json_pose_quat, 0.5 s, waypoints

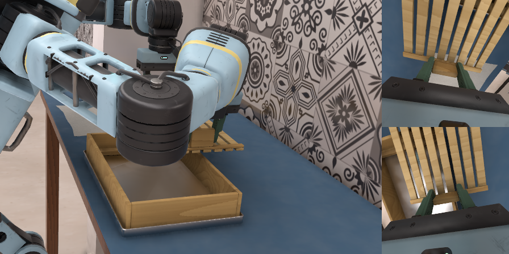R 410 -257 104, 1 33 -95, 100 -1 1, 50. L 413 37 101, 0 1 -100, -100 -1 0, 50. Base. Camera 4 -1158 453, 37 87 -32, 93 -36 9
{"right": {"position": [0.410, -0.257, 0.104], "rotation": [0.114, -0.699, -0.696, -0.120], "gripper": 0.050}, "left": {"position": [0.413, 0.037, 0.101], "rotation": [0.001, -0.710, 0.705, 0.003], "gripper": 0.050}, "base": [0.000, 0.000, 0.000]}

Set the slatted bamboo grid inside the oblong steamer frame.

{"right": {"position": [0.340, -0.403, 0.102], "rotation": [0.117, -0.696, -0.698, -0.120], "gripper": 0.040}, "left": {"position": [0.342, -0.113, 0.100], "rotation": [0.003, -0.711, 0.703, 0.000], "gripper": 0.040}}
